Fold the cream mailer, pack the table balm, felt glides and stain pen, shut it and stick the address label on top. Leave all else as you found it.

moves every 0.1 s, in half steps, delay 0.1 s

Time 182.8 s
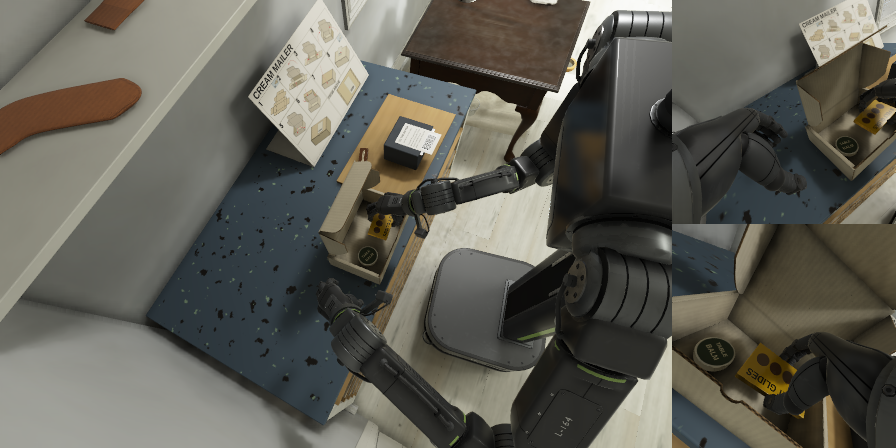C565 R499724353487599497407489536049t513511604i520572606m506572605r492536547l482535543e596692373 L477688297520594528581500441056t512494605i518426605m503426605r490426602l476424591e543663223

R494560504492500482500t502521496i499490499m499489498e465496528
R498540506t501509499i500495500m499495499
R501522503t500499500i500501500m501500500
Rm501501500
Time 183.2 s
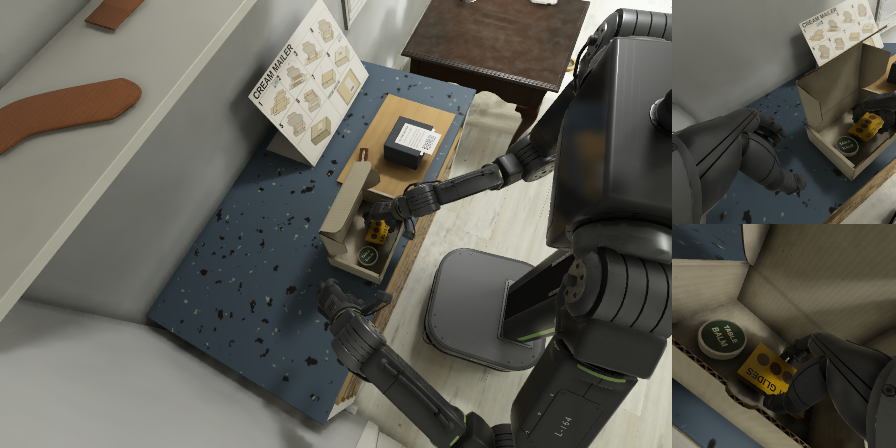C565 R498733354496600492407499537050t513510604i520573606m505573605r492536547l482535543e592692377 L477688297520594528581500441056t512494605i518426605m503426605r490426602l476424591e543663223

Rt500499500i500502500m500502500
Rt500499500i500502500m500502500
Rt500497500i500504500m500504500
Rt500492500i500506500m500505500r500500503l500499503
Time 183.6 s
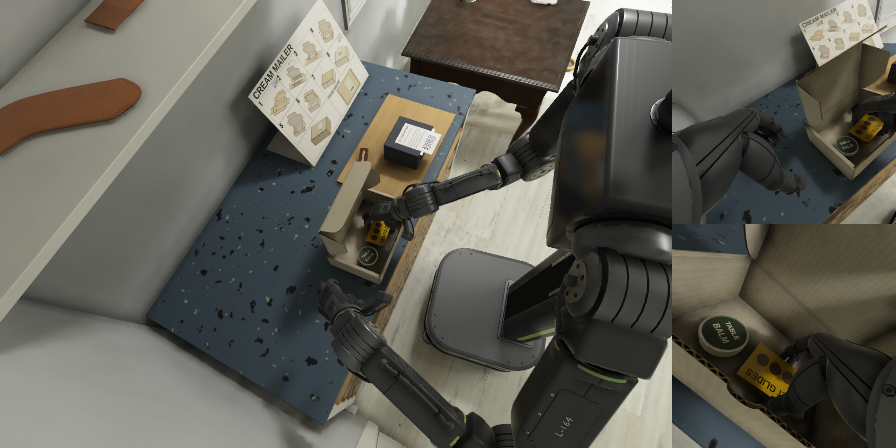C565 R498734354496600492407500536054t513508604i520575606m506575605r492536547l482535543e592692377 L477688297520594528581500441056t512494605i518426605m503426605r490426602l476424591e543663223

Rt500493500i500504500m500503500r500499503
Rt500496500i500501500m499500500r500498506l500498505
Ri499498500r500499504l500499502
Ri499497500r500500503
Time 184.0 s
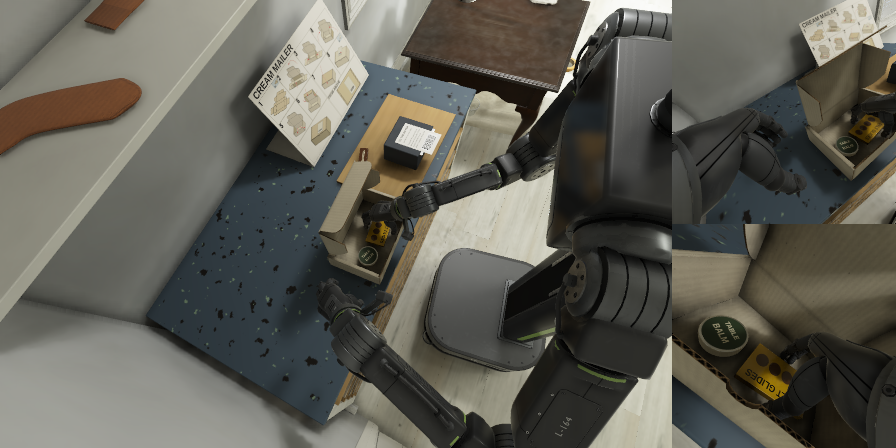C565 R498734354496600492407500536065t513501604i520579606m505578605r492534551l482533547e592692377 L477688297520594528581500441056t512494605i518426605m503426605r490426602l476424591e543663223

Rm500499500r500500502l501500501
hold
Rr500500502
Rl500500501
Rr500500501l500500502
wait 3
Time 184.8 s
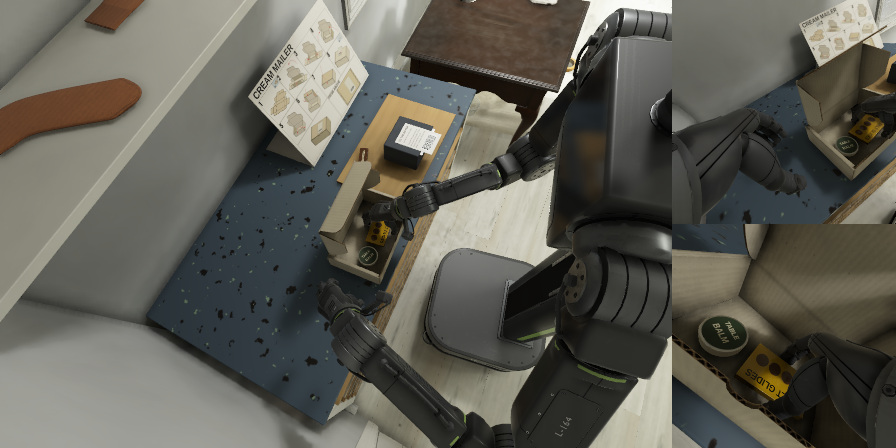C565 R498734354496600492407500536063t513501604i520577606m505577605r492534555l482533550e592692377 L477688297520594528581500441056t512494605i518426605m503426605r490426602l476424591e543663223

hold
hold
R503500503
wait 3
R502478501502500505500
R502452501504500512500
R504416501509500522500
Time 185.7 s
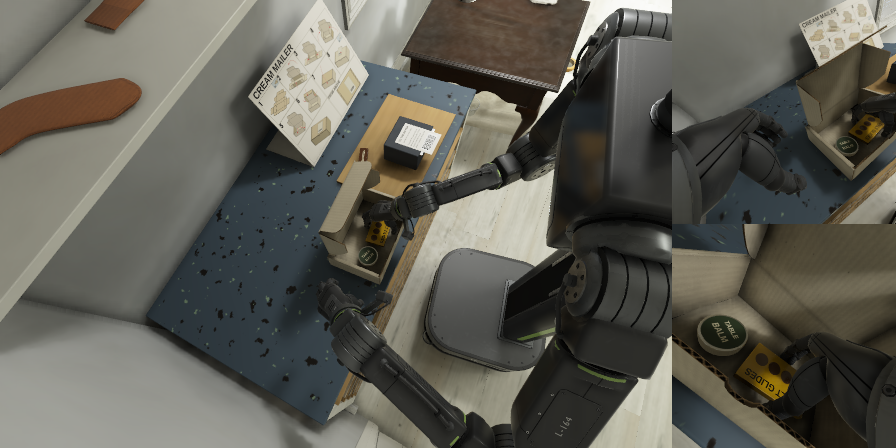C565 R498734354496600492407499536063t513501604i520577606m505577605r492534555l482533550e592692377 L477688297520594528581500441056t512494605i518426605m503426605r490426602l476424591e543663223

R508390501514500531500
R529380497518500538500
R551386495519500541500t500501500m500499500
R577406504520498539500t500506501i500499500m500497500e587500525
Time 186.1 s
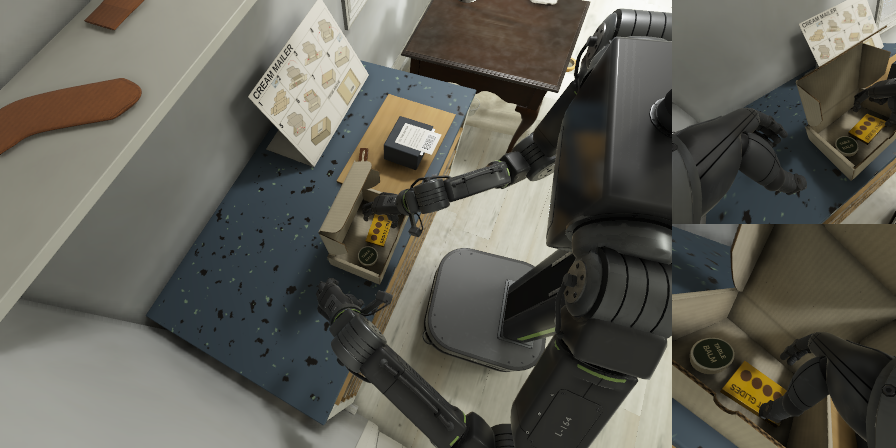C565 R498720354483598499408484536063t513501604i520577606m505577605r492534555l482533550e596692377 L477688297520594528581500441056t512494605i518426605m503426605r490426602l476424591e543663223

R595430519519496535500t500503500m500498500e601496545
R599458550517492523500t500503500i501500500e603488573
R594482581515490512500t500508500i500497500m500496500r500500498l500500499e599478597
R578496602513488500500t500502500m500497500r500500501l500500501e580468614
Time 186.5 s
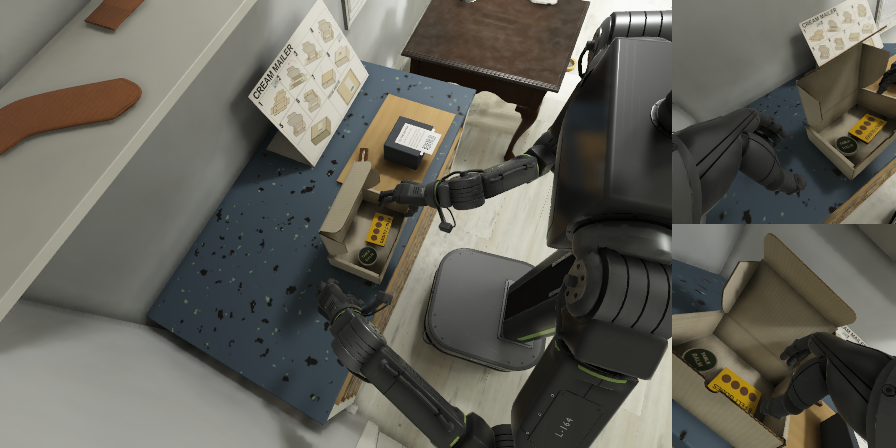C565 R512707358463593509412463531058t513505605i520576606m505575605r492534555l482533550e615691386 L477688296520594528581500441056t512494605i518426605m503426605r490426602l476424591e542663223

R559502613511486493500t499502500i500497500m500496500r500500501
R530502613507486488500i500497500l500500501
R499502610504488482500t500502500i500500499
R460502605500490477500t501510499i500497500m500495499r500500498l500500498
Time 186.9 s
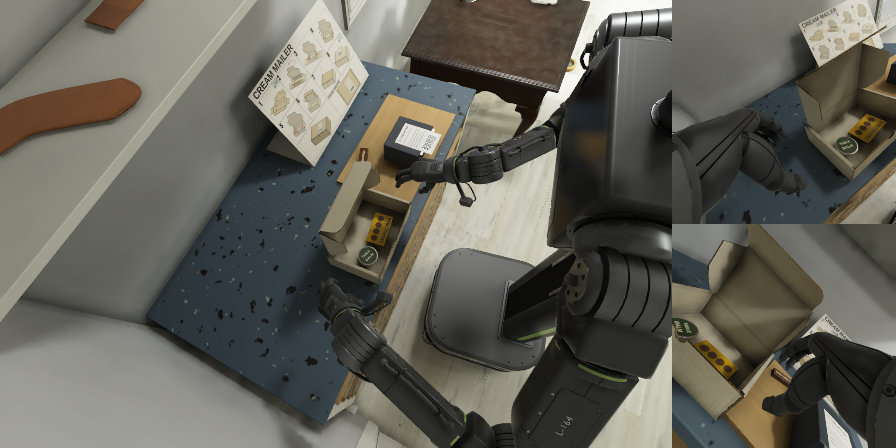C565 R520707375466593511409464522050t512508605i520572606m505571605r492534556l482533551e621686404 L477688297520594528581500441056t512494605i518426605m503426605r490426602l476424591e542663223

R428500600495490473500t500502500i500497500m500498500r500499500l500500499e409474588
R403500597492492469500t500504500i500496500m500497500r500500499
R388498594491492467500t499497500i500498500r500500501l500500501
R382496592489492466500t500498500i500498500m500499500
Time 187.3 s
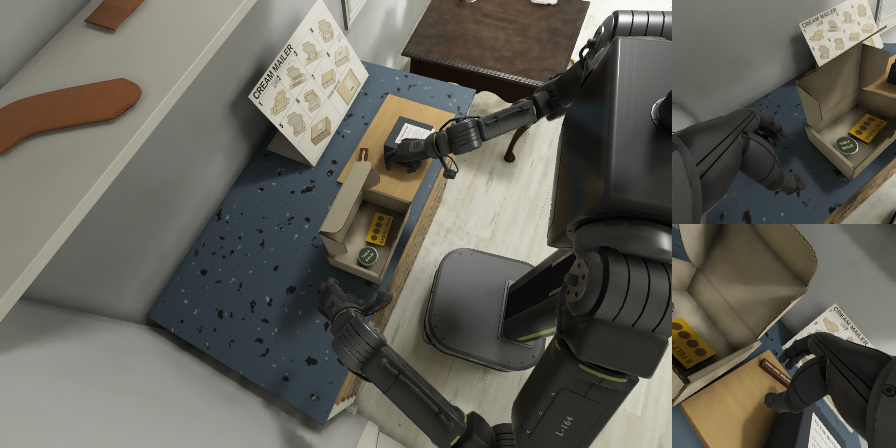C565 R509708390479598507404478518042t513513605i520569605m505568605r492534555l482533549e606682417 L477688297520594528581500441056t512494605i518426605m503426605r490426602l476424591e542663223

R383500588489492466500t500498500
R400522577489494473500
R419550560492496480500
R447566541
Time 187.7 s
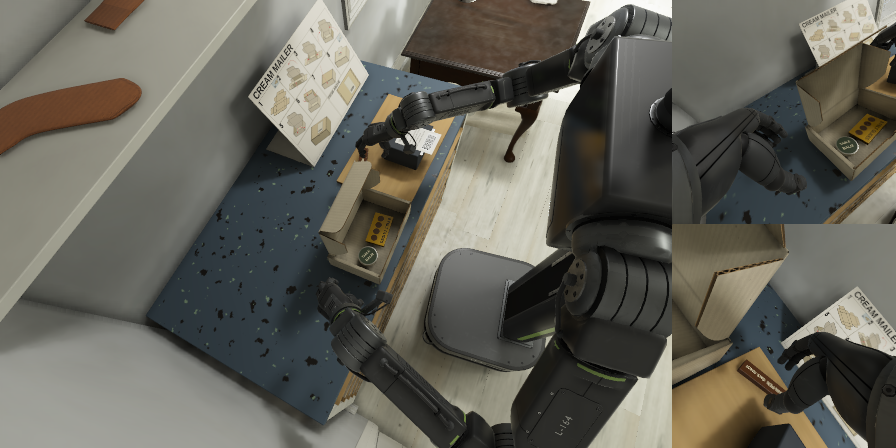C565 R492710403497600501401496515043t513511605i520567605m505567605r492534556l482533550e587678421 L477688297520594528581500441056t512494605i518426605m503426605r490426602l476424591e543663223

R468568525
R487550512
R496530505500500500500
hold
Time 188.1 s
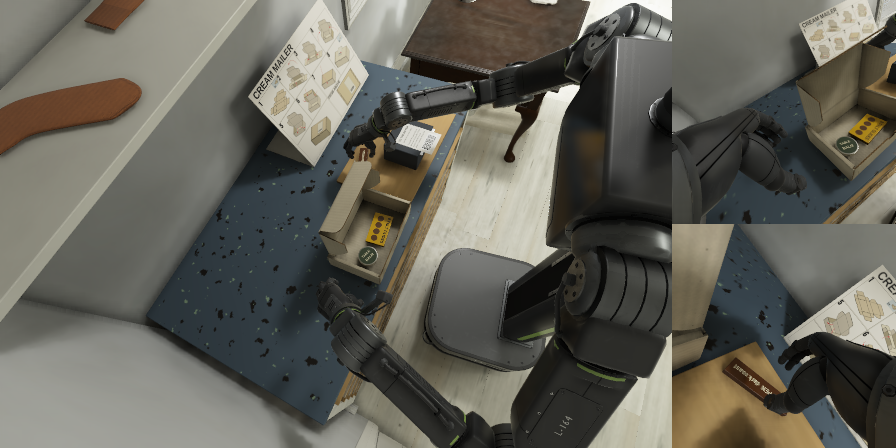C565 R487719407500600500401500514043t513511605i520567605m505567605r492534556l482533550e584678419 L477688297520594528581500441056t512494605i518426605m503426605r490426602l476424591e543663223

hold
hold
hold
R503522497
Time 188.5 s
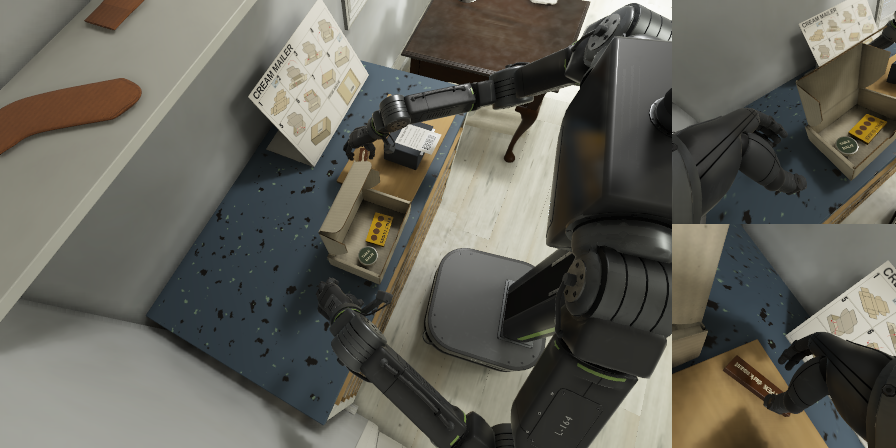C565 R487720407500600500401500514043t513511605i520567605m505567605r492534556l482533550e584678419 L477688297520594528581500441056t512494605i518426605m503426605r490426602l476424591e543663223

R504544495
R504558495
R503558497
R503548497
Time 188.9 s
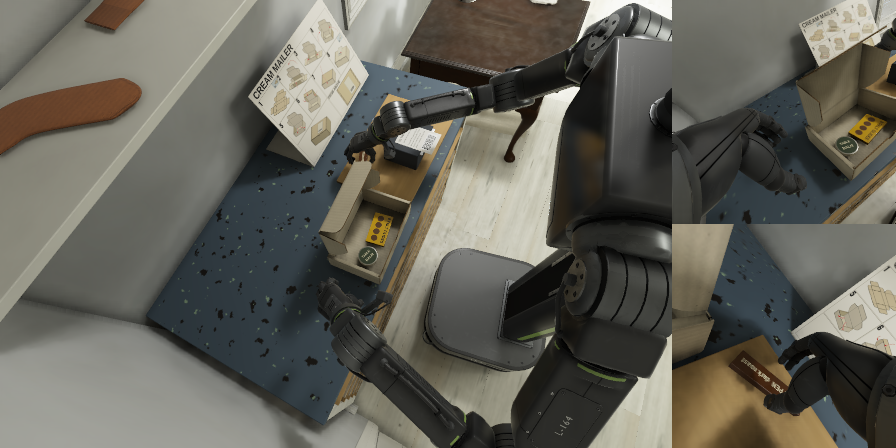C565 R487727407500600500401500514043t513511605i520567605m505567605r492534556l482533550e584679417 L477688297520594528581500441056t512494605i518426605m503426605r490426602l476424591e543663223

R503536499
hold
R502510501
hold
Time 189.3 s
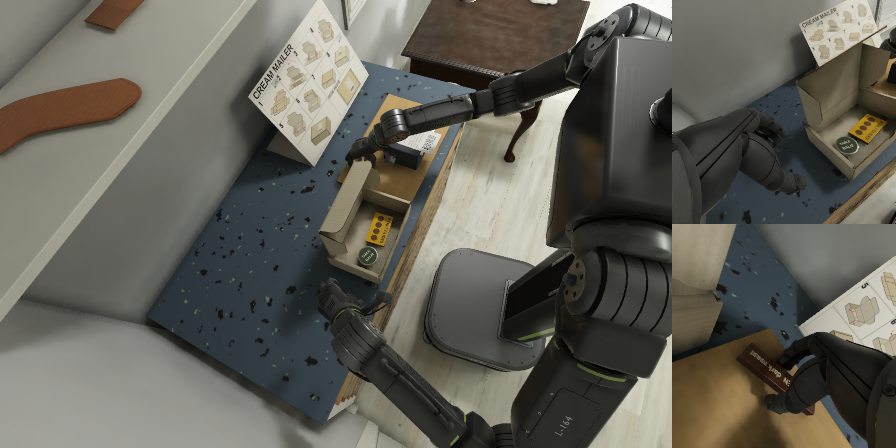C565 R487732406500600500401500514043t513511605i520567605m505567605r492534556l482533550e584680415 L477688297520594528581500441056t512494605i518426605m503426605r490426602l476424591e543663223

Rt500503500i500497500m500497500
Rt500505500i500495500m500495500
Ri500495500
Rt500505500i500495500m500495500
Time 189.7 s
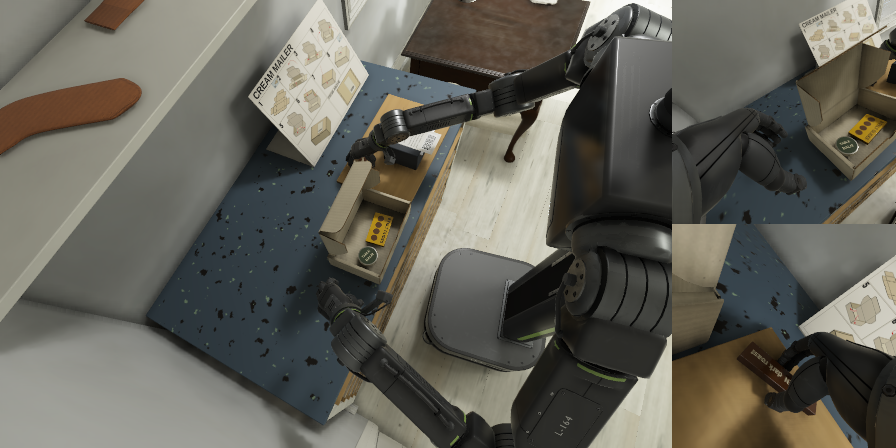C565 R487732406500600500401500514035t513515605i520563605m505563605r492534556l482533550e584680415 L477688297520594528581500441056t512494605i518426605m503426605r490426602l476424591e543663223

Rt500504500i500495500m500495500
Rt500504500i500495500m500495500
Rt500505500i500494500m500495500
Rt500505500i500494500m500495500
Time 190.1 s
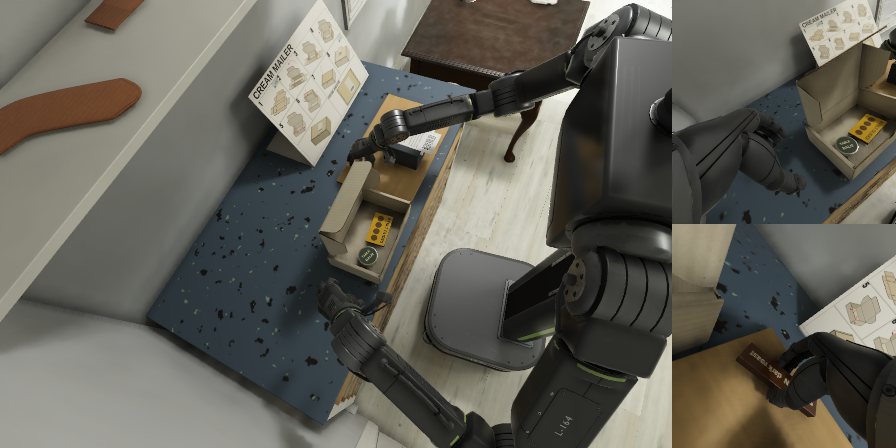C565 R487732406500600500401500514025t513520605i520557606m505557605r492534556l482533550e584680415 L477688297520594528581500441056t512494605i518426605m503426605r490426602l476424591e543663223

Rt500505500i500494500m500495500
Rt500505499i500497499m500498499
Rt501514496i499494498m500495498r500500498l501500498
Rt502523492i498491496m500492496
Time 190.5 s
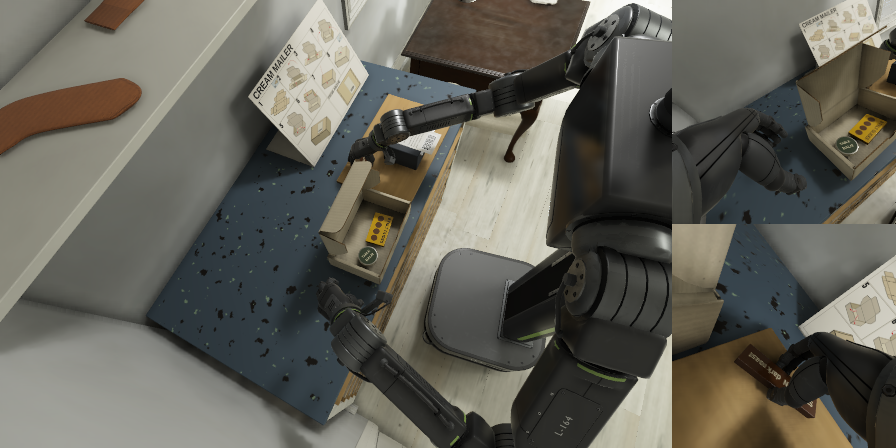C565 R487732406500600500401500514023t513520605i520555606m505556605r492534556l482533550e584680415 L477688297520594528581500441056t512494605i518426605m503426605r490426602l476424591e543663223

Rt502523492i498489496m500490496r500500497
Rt502523492i499487496m499488495l501500498
Rr500500498
Rr500500498l500500498
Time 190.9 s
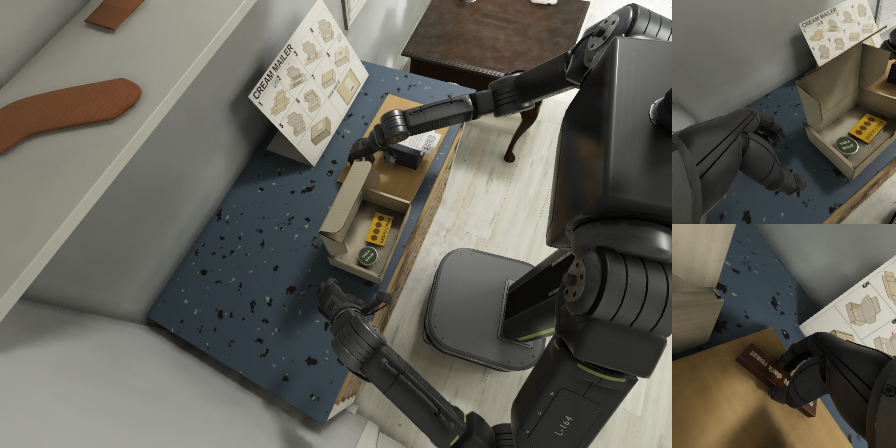C565 R487732406500600500401500514020t513523604i520555605m505556605r492534553l483533548e584680415 L477688297520594528581500441056t512494605i518426605m503426605r490426602l476424591e543663223

Rr500500498l500500498
hold
Rr500500498l500500498
hold
R502496501
R504486501r500501498l500501499
R504470501
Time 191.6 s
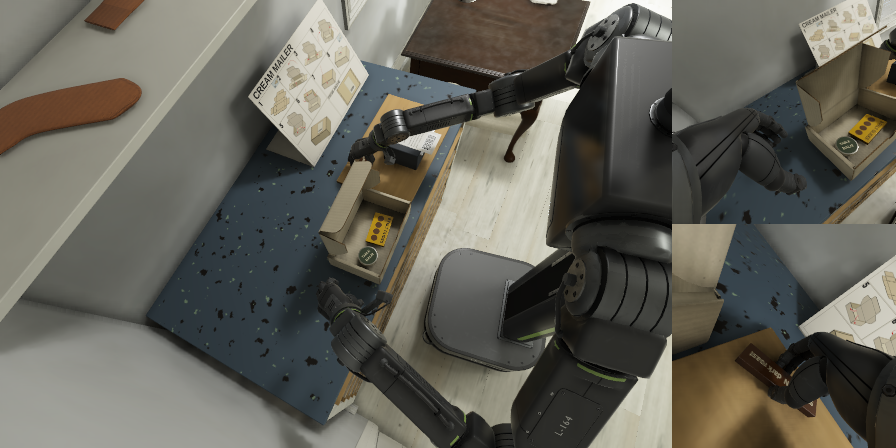C565 R487732406500600500401500514020t513522604i521555605m505555605r492534549l482533544e584680415 L477688297520594528581500441056t512494605i518426605m503426605r490426602l476424591e543663223

R504444501
R502422501
R502422501r499501499l500501499
R503434499
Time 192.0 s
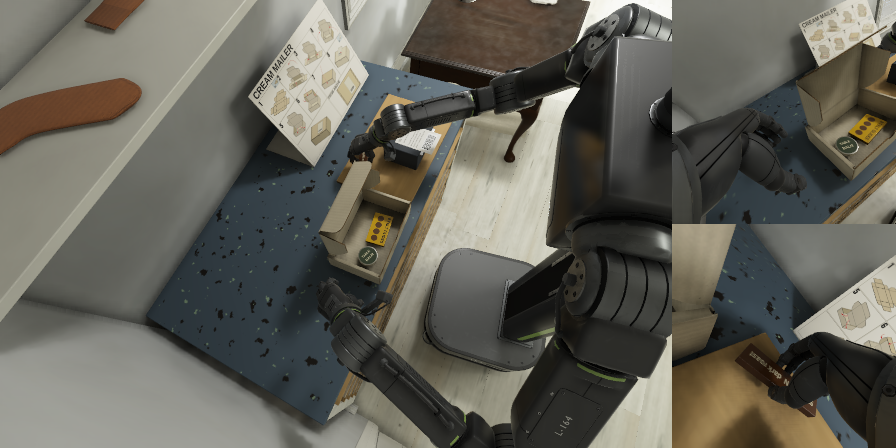C565 R487726406500600500401500514020t513522604i521555605m505555605r492534548l482534544e584679417 L477688297520594528581500441056t512494605i518426605m503426605r490426602l476424591e543663223

R502458501
hold
hold
hold
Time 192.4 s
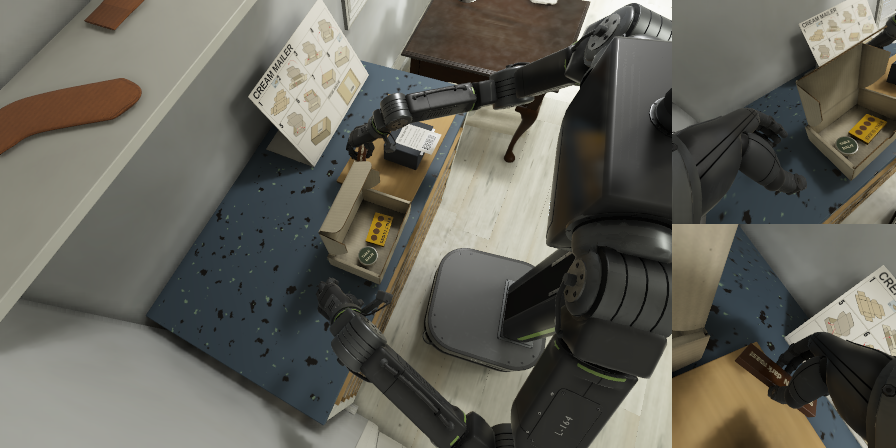C565 R487717406500600500401500514020t513522604i521555605m505555605r491535547l482535543e584678419 L477688297520594528581500441056t512494605i518426605m503426605r490426602l476424591e543663223

R503498499
hold
R503498499
R504494499504500508500
R507486498507500515500
R512476496512500526500
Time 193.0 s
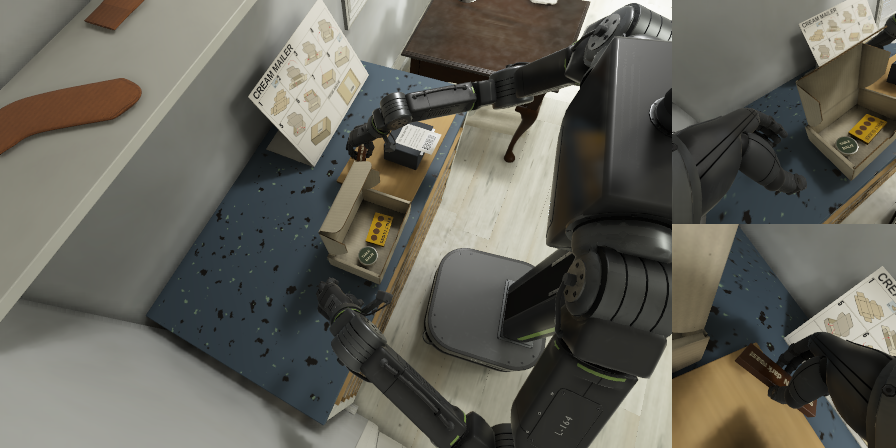C565 R487717406500600500401499514020t513522605i521555605m505555605r491535547l482535543e584678419 L477688297520594528581500441056t512494605i518426605m503426605r490426602l476424591e543663223

R516466491517500536500
R524462485519500541500e561514496
R531462479519500541500
R542466466515500535500
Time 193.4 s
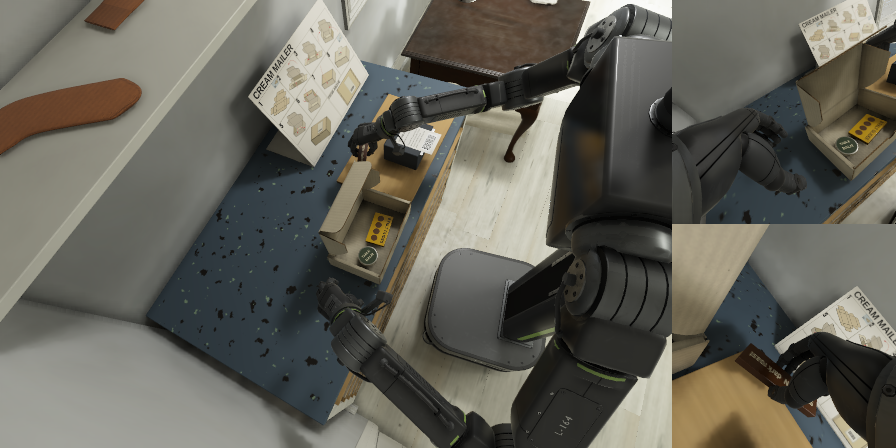C565 R489712405481598509403480514020t513522605i521555605m505555605r491535547l482535543e594680418 L477688297520594528581500441056t512494605i518426605m503426605r490426602l476424591e543663223

R556472452513500530500
R572480435509502522500
R588486421
R598492410
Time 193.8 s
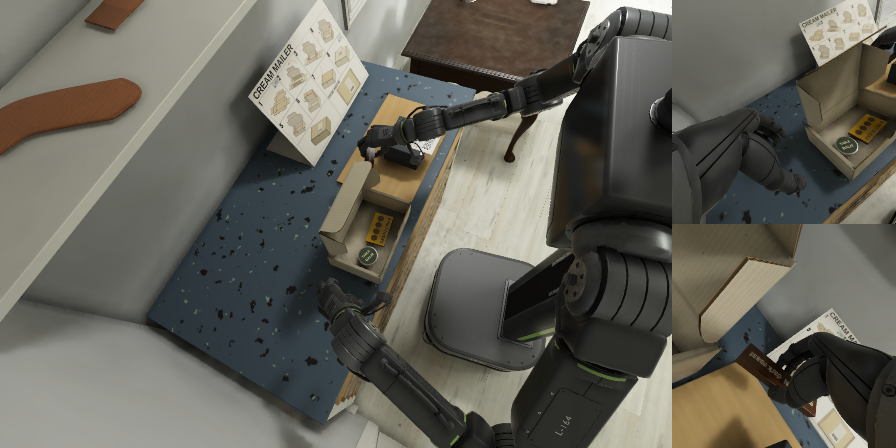C565 R495708399467593515407465512020t513522605i521555605m505555605r491535547l482535543e602683415 L477688297520594528581500441056t512494605i518426605m503426605r490426602l476424591e543663223

R605494404501504504500
R599498397497506501500e578516430
R587498393497508501500e565518419
R557498389496510501500
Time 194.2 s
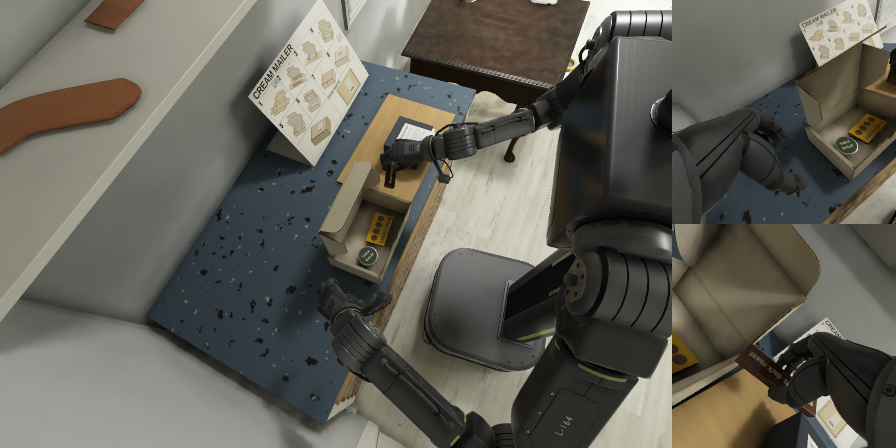C565 R510707385464592517408462513020t513522605i521555605m505555605r491535547l482535543e615686406 L477688297520594528581500441056t512494605i518426605m503426605r490426602l476424591e543663223

R527498384495514502500
R489498381492520504500
R462502382491522501500
R442508394487522495500e426518374
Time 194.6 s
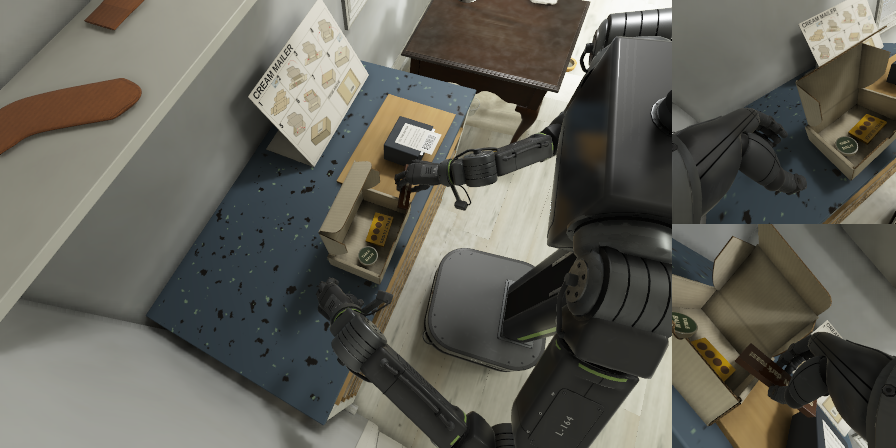C565 R515707366465592517410461522020t513522605i521555605m505555605r491535547l482535543e617691384 L477688297520594528581500441056t512494605i518426605m503426605r490426602l476424591e542663223

R434520412485518488500
R430536441482512479500t503523492i497487496m500489496r500501500e405504434
R433552467481508470500e396500475
R440564489481504465500e393498515
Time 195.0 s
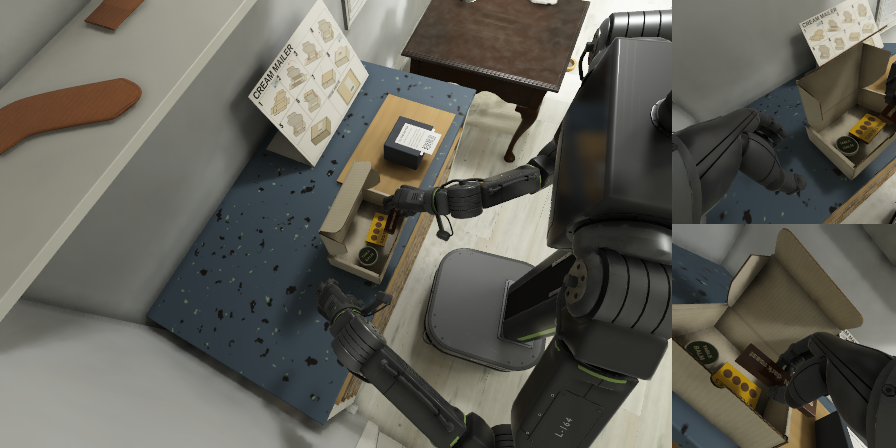C565 R505711352473595513411470533020t513522605i520555605m505555605r491536547l482535543e603692371 L477688296520594528581500441056t512494605i518426605m503426605r490426602l476424591e542663223

R451572501481502464500e405494528
R464576506484500467500e428494523
R478576507487500472500e445492523
R490566505488498479500e458494528
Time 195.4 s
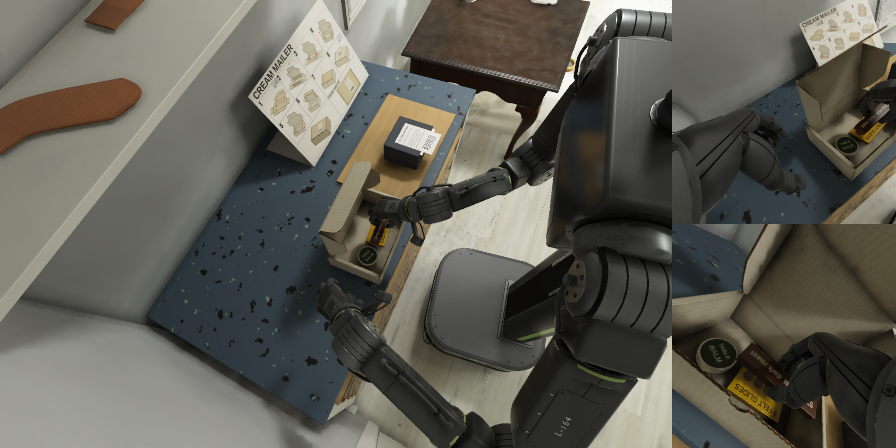C565 R498723351491599505407490536020t513522605i519555605m505555605r491536547l482535543e591692374 L477688297520594528581500441056t512494605i518426605m503426605r490426602l476424591e543663223

R496554505491500484500t501518495i499490497m500492497e470494525
R499534504t500506499i500497499m500497499
Rt500499500i500501500m500501500
Rt500499500
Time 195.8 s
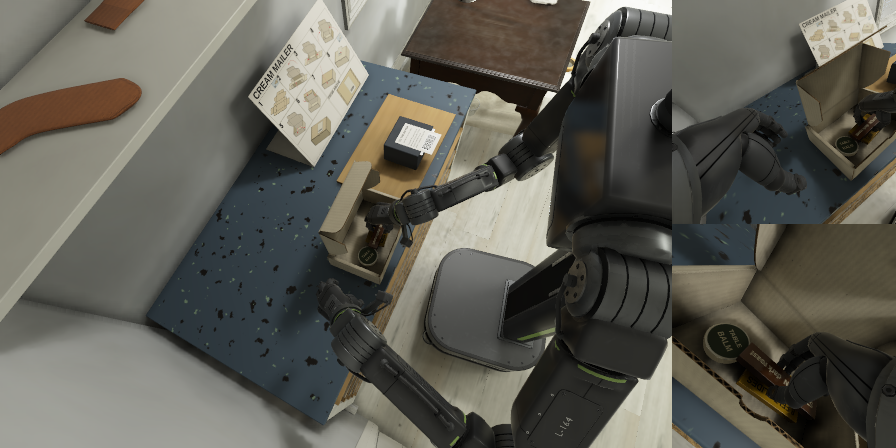C565 R497731351499600500407499537022t513521605i519555605m505555605r491536547l482535543e587691377 L477688297520594528581500441056t512494605i518426605m503426605r490426602l476424591e543663223

Rt500499500i500502500m500502500
Rt500498500i500502500m500502500
Rt500495500i500506500m500506500r500499501l500500501
Rr500500503
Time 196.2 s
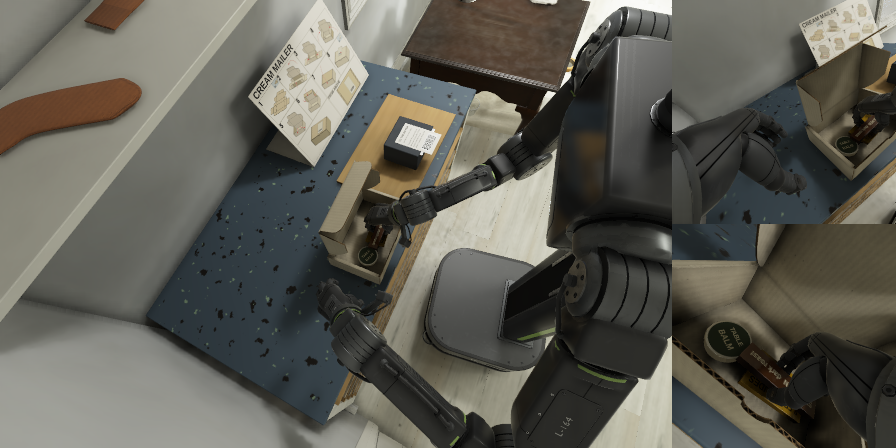C565 R497731351500600500407500537026t513519605i519558606m505558605r491536547l482535543e587691377 L477688297520594528581500441056t512494605i518426605m503426605r490426602l476424591e543663223

Rt500498500r500499504l500498504
Ri501501500l500499503
Rr500498503l501499505
Rr500499504l501499503
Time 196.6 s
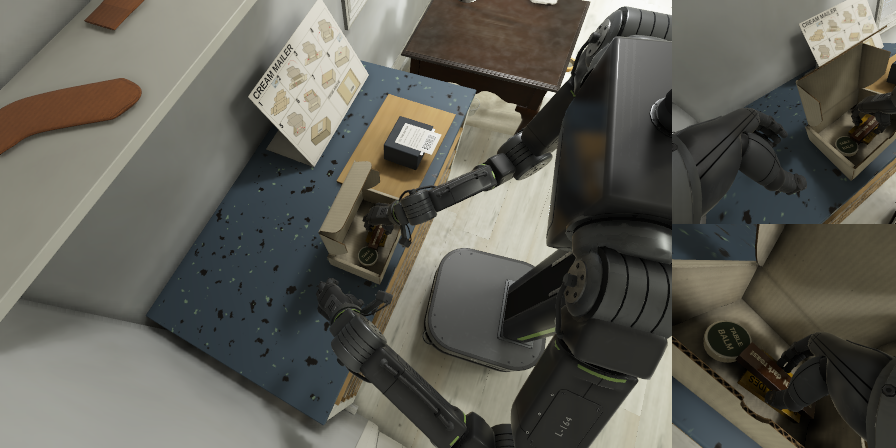C565 R497731351500600500407500537034t513516605i520563606m505563605r491535551l481534546e587691377 L477688297520594528581500441056t512494605i518426605m503426605r490426602l476424591e543663223

Rr500499504
Rr500500502l500500501
Rr500500501l500500501
hold
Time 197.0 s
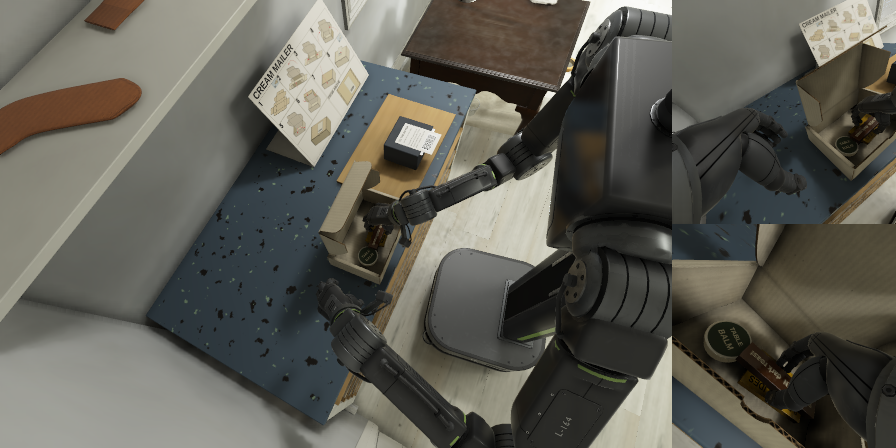C565 R497731351500600500407500537034t513516605i520563606m505563605r492534555l482533550e587691377 L477688297520594528581500441056t512494605i518426605m503426605r490426602l476424591e543663223

hold
R504476501504500508500 L498486516497500497500
R504448501507500515500 L493474536496498494500t500501500e455492518
R508412501513500528500 L486452567493498489500e417476530
R517388500518500538500 L480436591491496484500i500499500m500499500r500499500l500499500e389460543
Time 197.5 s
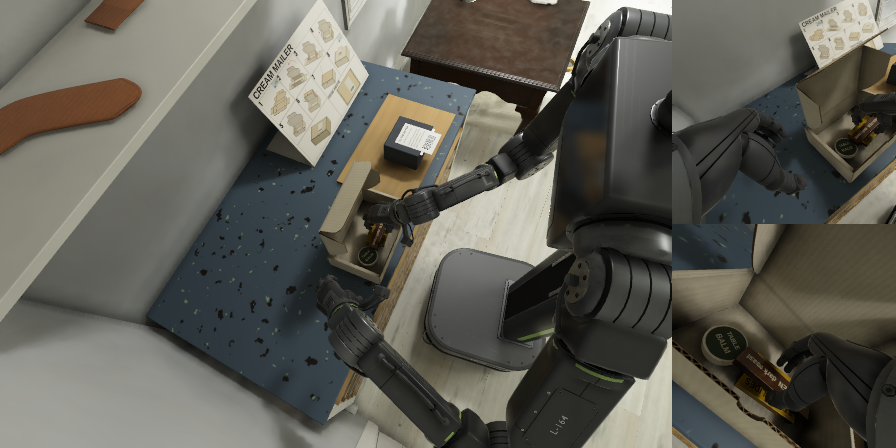C565 R497725352493600503407493537034t513516605i520563606m505563605r492534555l482533550e588691378 L476685301523594526581497441056t512495605i518426605m503426605r490426602l476424591e537662225

R546386497521498543500 L477426606490494480500e372450560
R575398499522498544500t499499500i500501500m500501500e593510506 L476424615490494480500e372444573
R594424521519490536500e615506529 L483430619492494482500e379440582
R603450550516484527500m500501500e623496559 L491438624492496487500t500501500e392438587
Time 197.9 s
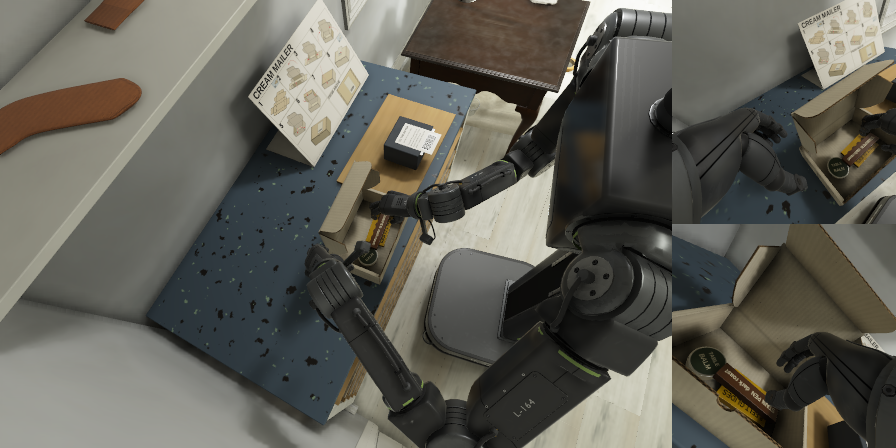C565 R502711352474596512410471534035t513516605i520563606m505563605r492534555l482533550e595692380 L473676315531592523581486444057t512495605i518426606m503425605r490425602l476423591e523656232

R599476585514474514500i500501500e626482592 L502452630493496489500e405438587
R592492610513468505500t500498500i500502500m500502500e617464625 L511466636e417440589
R574500620510464497500e591448650 L518480638e430440589
R555500618509460493500 L525490637e438440588
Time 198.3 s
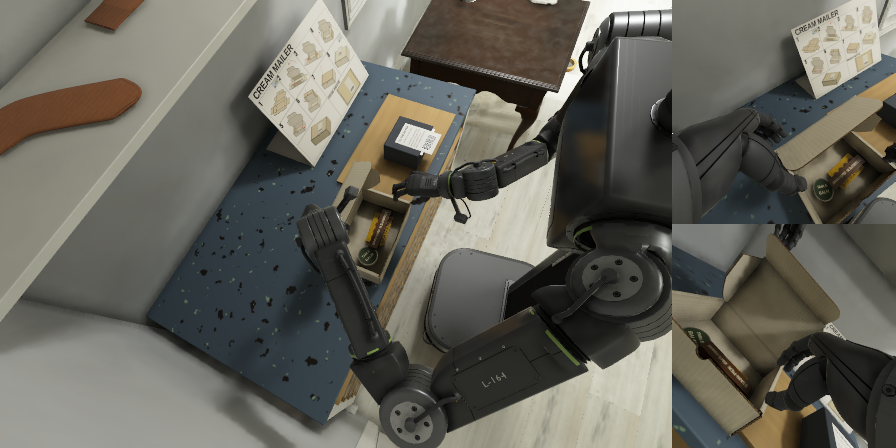C565 R518707366465592515409462517038t512514605i520565606m505565606r492534555l482533550e618689397 L473669337537591520581479446058t512496605i518426606m503425605r490425602l476423591e504645249

R528498606505458487500t500498500i500501500m500501500 L524494617e452448580
R500496594502456484500i500501500m500501500 L522498593e464456566
R472492583497456478500i500502500m500502500 L513498558
R452490574496456475500t500499500
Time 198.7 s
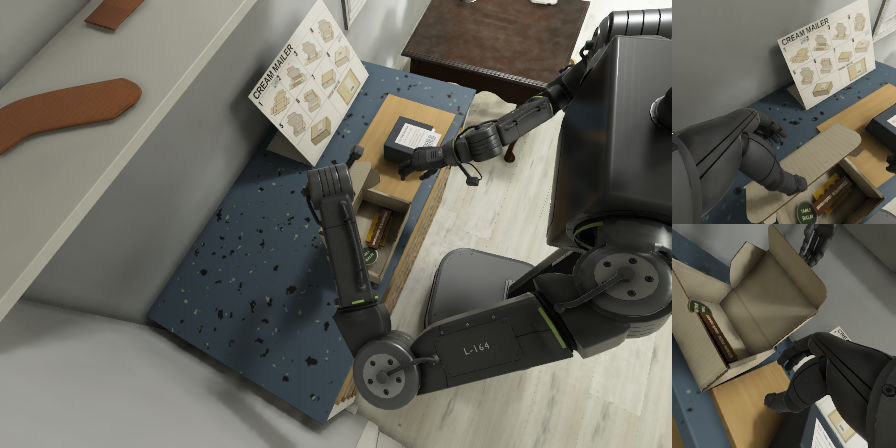C565 R520707382469595508405469495041t512512605i520566606m505566606r492534555l482533550e619677421 L477668354537591520581479446058t512496605i518426606m503425605r490425602l476423591e498638260

R439488569495456473500t500498500i500502500m500502500
R433488567493454472500 L504498501500500500500
R429488568492454474500t500498500i500502500m500502500
R429488568490454473500t500498500i500502500
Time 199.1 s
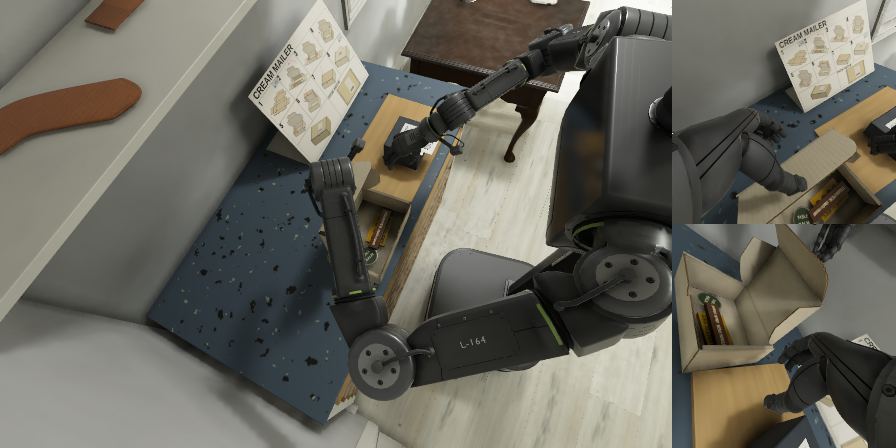C565 R512706390481598501405482475044t512511605i520568606m505568606r492534555l482533550e609668434 L477668355536591520581479446058t512496605i518426606m503425605r490425602l476423591e497637260

R426490563492454476500i500502500m500502500
R425494554494454476500t500498500i500502500
R423504536494452481500
R422512517497450486500
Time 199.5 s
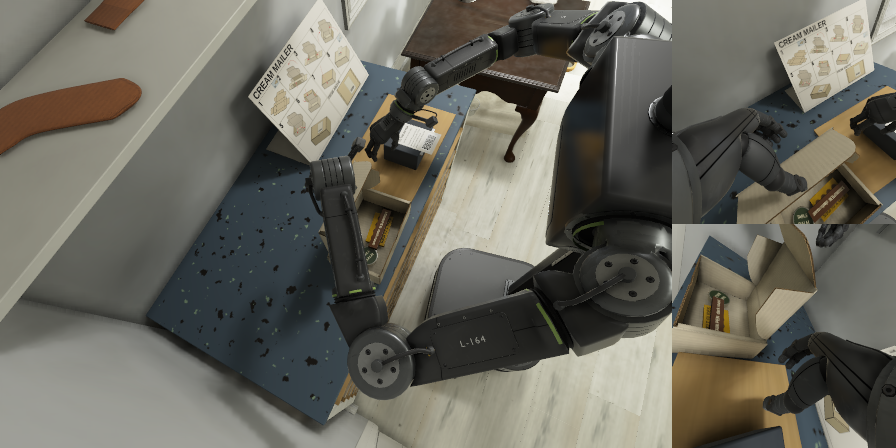C565 R500706401497600494414494450049t512509605i520570606m505570606r492534555l482533550e590657441 L477668355536591520581479446058t512496605i518426606m503425605r490425602l476423591e497637261

R421524495496448492500
R420532480497448497500
R422540468498448499500
R428544459500452500500
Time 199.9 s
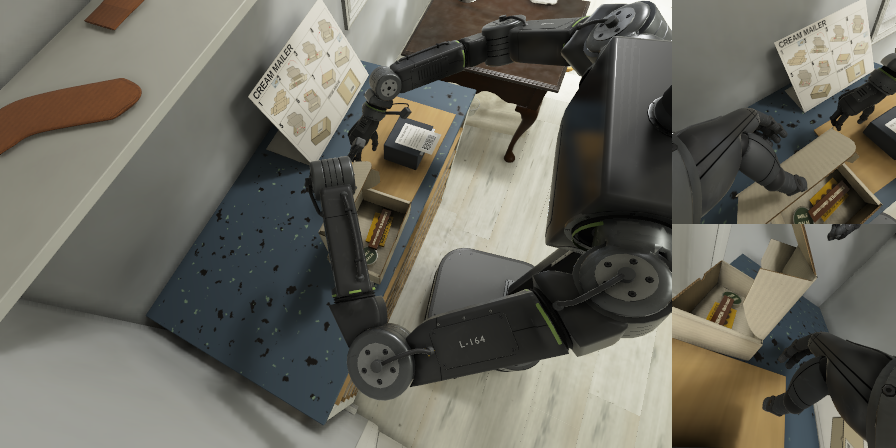C565 R488711400503600492430496428049t512508605i520571606m505570606r492534555l482533550e574659434 L477668355537591520581479446058t512496605i518426606m503425605r490425602l476423591e497637261

R436546447502456501500
R447546441501464503500
R459546430501470503500
R468548423501478503500
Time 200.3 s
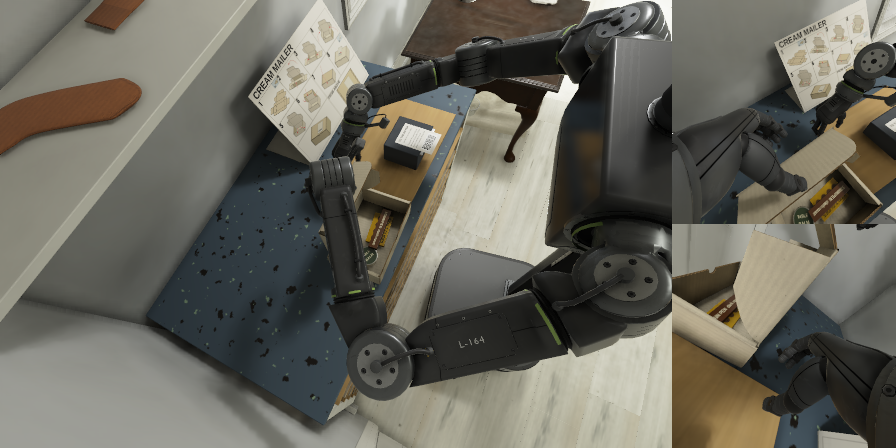C565 R479718393504600492446496416049t512508605i520571606m505570606r492534555l482533550e562661425 L477668355537591520581479446058t512496605i518426606m503425605r490425602l476423591e497637261

R475548417502482501500
R479548416502486501500
R484540426502490501500
R489532441502492501500
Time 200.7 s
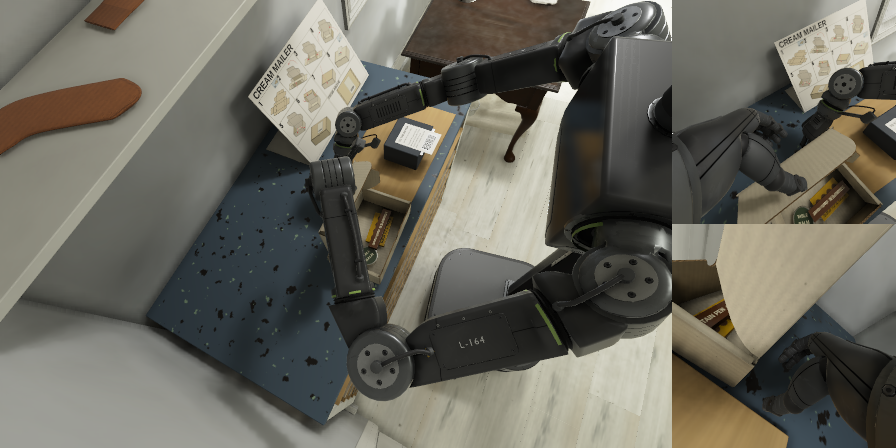C565 R474726379505600493455496411049t512508605i520571606m505570606r492534555l482533550e551663410 L477668355537591520581479446058t512496605i518426606m503425605r490425602l476423591e497637261

R495520462
hold
hold
hold
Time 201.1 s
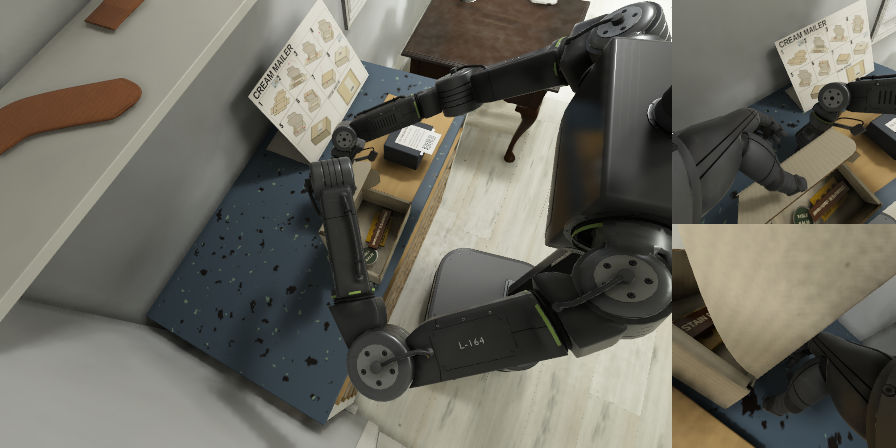C565 R473729374505600494457497410049t512508605i520571606m505570606r492534555l482533550e549663406 L477668355537591520581479446058t512496605i518426606m503425605r490425602l476423591e497637261

R503498499
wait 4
R504496499 L504498501
hold
hold
